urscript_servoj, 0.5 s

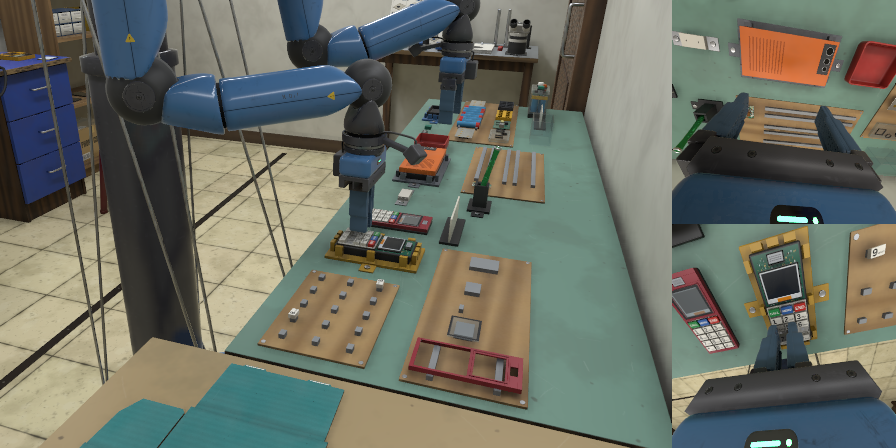R joints -31 -7 103 0 -97 -149, 349 -54 47, 0 -1 -100, 1 -100 1, 14. L joints 27 4 109 0 -112 -27, 407 383 137, 0 0 -100, 0 100 0, 94. Torso joints 775. Base. Camera 608 -871 440, -31 85 -42, 93 35 2
servoj([-0.5448, -0.1156, 1.8046, -0.0076, -1.6927, -2.6046]) # right
rq_move(217) # right
servoj([0.4718, 0.0619, 1.8946, -0.0010, -1.9570, -0.4729]) # left
rq_move(0) # left
set_torso([0.775])
set_base([0.000, 0.000, 0.0000])

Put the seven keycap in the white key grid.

servoj([-0.5596, -0.1097, 1.7933, 0.0009, -1.6859, -2.6324]) # right
rq_move(227) # right
set_base([0.000, 0.000, 0.0003])
